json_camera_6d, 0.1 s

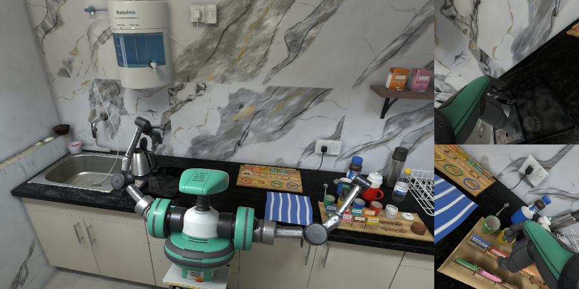R 677 302 1376, 0 89 45, 21 -44 87, 38, tips 15 19 124, 24 70 126, 6 74 125, -10 40 66, -21 39 60. L -362 13 1550, 1 89 45, -18 44 -88, 96, tips 15 12 123, 21 -106 124, 4 -106 125, -13 -107 122, -28 -104 102. Base. Camera 1010, -1 -89 -45
{"right": {"position": [0.677, 0.302, 1.376], "rotation": [-0.977, -0.099, 0.187, 0.211, -0.436, 0.875], "gripper": 0.038, "thumb": [0.015, 0.019, 0.124], "index": [0.024, 0.070, 0.126], "middle": [0.006, 0.074, 0.125], "ring": [-0.010, 0.040, 0.066], "little": [-0.021, 0.039, 0.060]}, "left": {"position": [-0.362, 0.013, 1.550], "rotation": [0.984, 0.072, -0.164, -0.179, 0.442, -0.879], "gripper": 0.096, "thumb": [0.015, 0.012, 0.123], "index": [0.021, -0.106, 0.124], "middle": [0.004, -0.106, 0.125], "ring": [-0.013, -0.107, 0.122], "little": [-0.028, -0.104, 0.102]}, "base": [0.000, 0.000, 0.000]}

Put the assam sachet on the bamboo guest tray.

{"right": {"position": [0.686, 0.317, 1.379], "rotation": [-0.977, -0.093, 0.191, 0.212, -0.436, 0.875], "gripper": 0.021, "thumb": [0.015, 0.028, 0.124], "index": [0.024, 0.064, 0.126], "middle": [0.006, 0.062, 0.125], "ring": [-0.010, 0.041, 0.066], "little": [-0.021, 0.039, 0.060]}, "left": {"position": [-0.363, 0.014, 1.550], "rotation": [0.984, 0.073, -0.164, -0.179, 0.442, -0.879], "gripper": 0.096, "thumb": [0.015, 0.012, 0.123], "index": [0.021, -0.106, 0.124], "middle": [0.004, -0.106, 0.125], "ring": [-0.013, -0.107, 0.122], "little": [-0.028, -0.104, 0.102]}, "base": [0.000, 0.000, 0.000]}
